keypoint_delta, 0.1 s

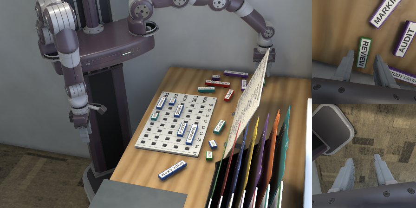R -352 1028 1232, 0 100 0, -2 0 -100, 42. L 417 1064 1650, 0 100 0, -99 0 16, 42. Base. Camera 1106, -5 59 81, 100 8 0

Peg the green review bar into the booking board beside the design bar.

R500500500501500500501500500 L501510501 B500500500
